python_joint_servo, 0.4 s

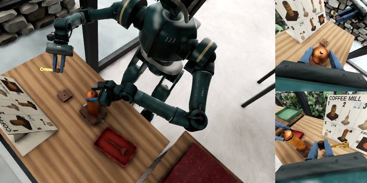R joints 18 56 -3 118 -106 64 -8, 506 -274 1002, 68 48 -56, 59 -81 1, 20. L joints 78 28 -79 103 -105 46 8, 489 -77 987, 28 -73 -62, -93 -37 2, 53. Torso joints 362. Base. Camera 769 242 1754, -49 -19 -85, -60 78 17
right.servo_j([0.321, 0.977, -0.053, 2.061, -1.858, 1.108, -0.133])
right.gripper.move(0.020)
left.servo_j([1.359, 0.483, -1.379, 1.799, -1.824, 0.804, 0.134])
left.gripper.move(0.053)
torso.move(0.362)
base.move(0.000, 0.000, 0.000)

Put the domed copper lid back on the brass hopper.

right.gripper.move(0.000)
left.servo_j([1.346, 0.487, -1.385, 1.802, -1.837, 0.795, 0.133])
left.gripper.move(0.043)
